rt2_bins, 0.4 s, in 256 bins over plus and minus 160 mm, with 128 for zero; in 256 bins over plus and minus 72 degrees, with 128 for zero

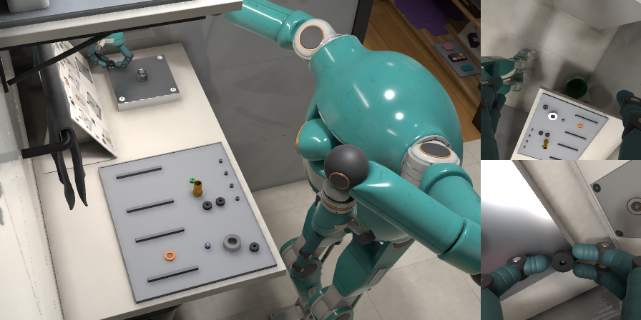R 457 -664 35, -1 0 -100, 80 -60 0, 24, tips 0 -21 129, 12 20 131, -12 20 131. L 339 320 319, -1 0 -100, 96 26 -1, 126, tips 0 75 145, 12 -74 147, -12 -74 147. Base. Camera 849 885 1350, -33 -59 -74, -90 42 6

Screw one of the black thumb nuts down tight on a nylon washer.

0 128 128 128 128 128 125 229 128 132 128 128 124 128 128 124 128 128 128 128 128 128 128 0 128 128 128 128 128 128 128 128 128 128 128 128
